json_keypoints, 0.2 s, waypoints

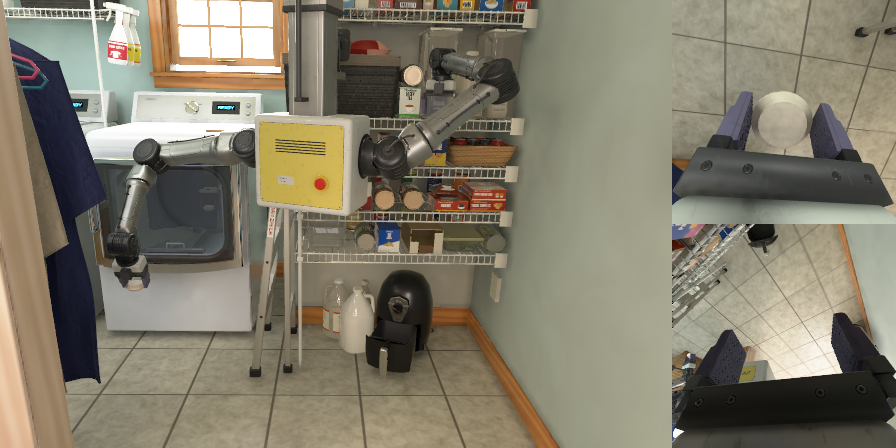R 441 -292 1117, 0 0 -100, 0 -100 0, 94. L -141 596 538, 38 14 -91, 35 -93 0, 63. Base. Camera -1324 -584 1201, 90 34 -28, 36 -93 2
{"right": {"points": [440.5, -292.1, 1237.0, 440.8, -235.1, 1117.0, 440.7, -349.1, 1117.0]}, "left": {"points": [-186.7, 578.5, 647.9, -126.7, 557.2, 538.1, -156.0, 634.4, 538.1]}, "base": [0.0, 0.0, 0.000]}

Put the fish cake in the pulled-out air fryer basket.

{"left": {"points": [-183.9, 575.6, 641.1, -125.1, 565.7, 530.8, -157.8, 630.5, 531.4]}, "base": [-0.2, -0.1, 0.000]}
